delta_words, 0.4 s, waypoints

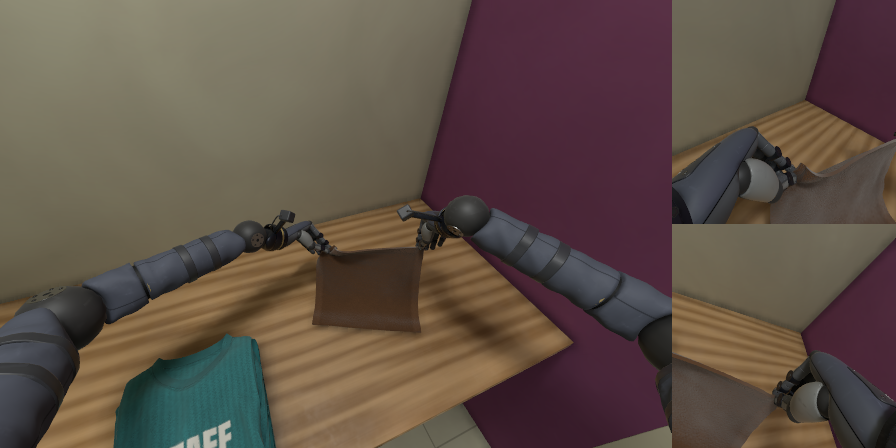R 221 490 474, -5 100 4, 14 -3 99, 0, tips 17 45 123, 23 52 126, 3 45 124, -13 47 121, -28 49 109. L -30 537 507, 71 69 -10, -14 0 -99, 0, tips 19 -40 124, 22 -51 126, 4 -46 125, -13 -47 122, -28 -49 109. Base. Head 0 41. Camera 702, 0 66 75, 100 0 0

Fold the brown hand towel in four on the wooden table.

R right 2 down 14 away 18 tipaway 0t504536478i495474487m502491495r500501500l500501500 L right 2 down 15 away 18 tipleft 1t502462478i496525487m502511493r500500500l500500500 B500500500
